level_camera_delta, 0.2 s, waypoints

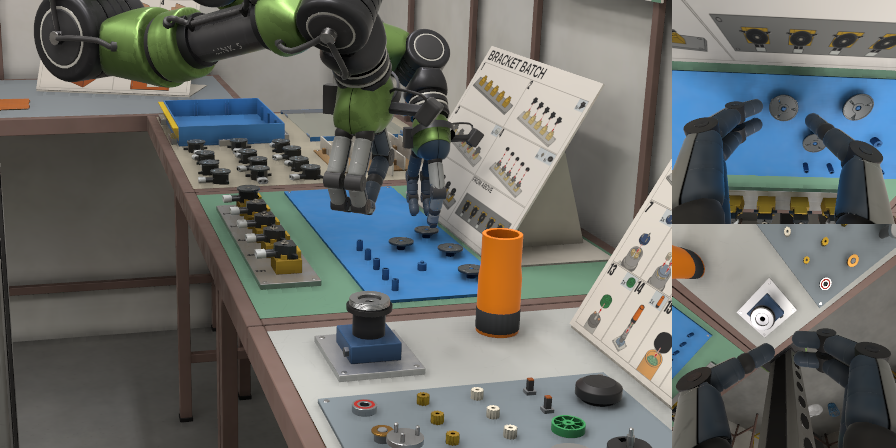R 35 321 1158, 0 100 0, -38 0 -92, 17, tips 0 -18 129, 12 16 131, -12 17 130. L 148 464 1669, -1 100 0, 19 0 -98, 47, tips 0 33 145, 12 -31 147, -12 -32 146. Base. Camera 1311, 0 28 96, 100 -2 0

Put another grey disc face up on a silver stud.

R500500500500500500501t500500500i500500500m500499500 L501514500500500499499t500500500i500499500m500501500 B500500500
